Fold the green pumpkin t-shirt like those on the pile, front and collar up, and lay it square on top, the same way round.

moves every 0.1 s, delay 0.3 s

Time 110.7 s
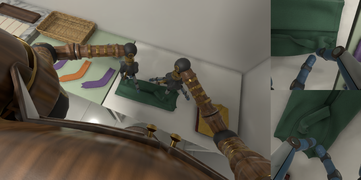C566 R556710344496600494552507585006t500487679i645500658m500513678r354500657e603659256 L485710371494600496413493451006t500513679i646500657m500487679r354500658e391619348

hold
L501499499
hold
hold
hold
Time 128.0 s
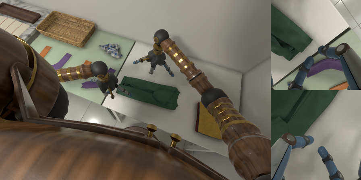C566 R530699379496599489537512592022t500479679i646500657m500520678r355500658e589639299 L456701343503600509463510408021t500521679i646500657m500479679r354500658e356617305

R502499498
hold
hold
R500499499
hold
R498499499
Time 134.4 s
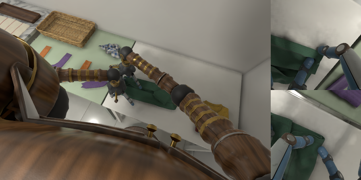C566 R480725379495600497566506575021t500479679i646500657m500520678r355500658e553639304 L465724346499600507433504426021t500521679i646500657m500479679r354500658e369623322

hold
Rm500502501
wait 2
Rt500505500m500497501 L501500499t500495500m500504501
R500502497499500500500m500496501 L501500500501500500500
R500502497498500501500t500505500m500496500 Lt500495500m500505500
R500502497498500501500t500505500m500496500 L500501499501500500500t500495500m500506500
R501502497498500500500t500505500m500496501 L501501500501500499500t500495500m500506500
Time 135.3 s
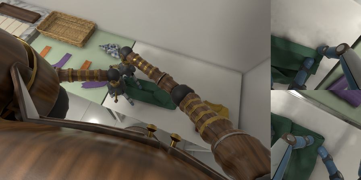C566 R480725379495600497566506575019t500480679i646500657m500519678r355500658e553639304 L465725346499600507433504426019t500519679i646500657m500480679r354500658e369623322

R501502497498500500500t500501500 L501501500501500499500t500494500m500506500
R501502497m500496500 L500501499501500500500t500494500m500500499
R500502496499500501500t500498500m499495500 L500501499502500500500t500494499
R500502496498500501500 Lt500493500
R500502497499500500500m499495502 Lt500491498i499500501m500506497
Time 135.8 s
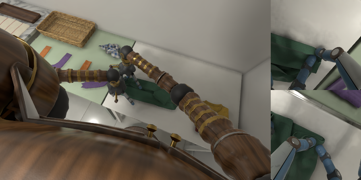C566 R480725378493600493566510574005t500487679i646500657m501511679r355500658e552639305 L466724347500600509433507426003t500511679i646500657m500488680r354500658e369623321

Rm499495502 L500501499t500487491i496500504m500520489r503500503
Rt500502499m500496501 Lt500479483i493500506m500533478r507500506
Rt500512494i498500502m500488490r501500501 Lt500476481i491500507m500537474r509500508
Rt500522488i494500505m500475480r505500504 Li491500507m500535475r508500506
Rt500527483i491500508m500467472r509500507 Li494500504r508500506
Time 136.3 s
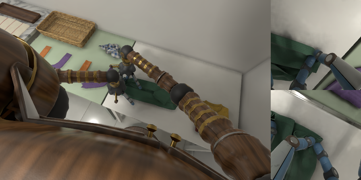C566 R480724378493599492566511574000t500484680i646500657m500504680r355500658e552638305 L466724347500599511433508426000t500505680i645500658m500486679r354500658e368624320

R501502498i492500507r508500506 Li497500502r507500505
Ri492500506r508500506
R502501498i492500506r508500505 L501499499
R503499498r508500505 L502497498i503500498r499500499
R504496497i498500501r508500505 L504495498
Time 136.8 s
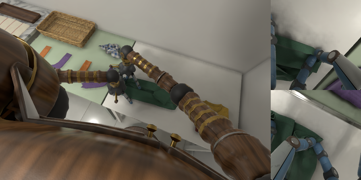C566 R480725378493599491566511574000t500486679i638500664m500504679r363500665e552638305 L466725347501599511433509426000t500507680i627500672m500489678r371500671e368624320

R505492497r508500505 L505492497i503500498
R505490497r509500505 L505490497
R506489497i497500502 L506489497
R505489497i495500503r504500502 L506489497
R505490497r504500501 L506490497
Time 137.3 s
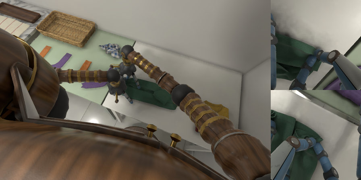C566 R481723377493599492566511574000t500486679i629500671m500504679r375500673e554639304 L467723347500599511433508426000t500507680i627500673m500489678r376500674e369624320

R505491497i498500501r503500501 L505491498
R504492498i498500501r502500501 L504493498
R502494498 L503495498
Ri498500501
Rr501500500
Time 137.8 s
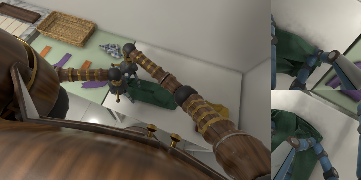C566 R484718376493599492566511574000t500486679i624500674m500504679r384500677e558640303 L470717346500599511433508426000t500507680i627500673m500489678r376500674e370623322

Ri498500501
R501499499
R502498499 L502498498
R504496498i498500500 L504496497
R506494498 L506494496
R507493498i498500501 L506493496500499500500
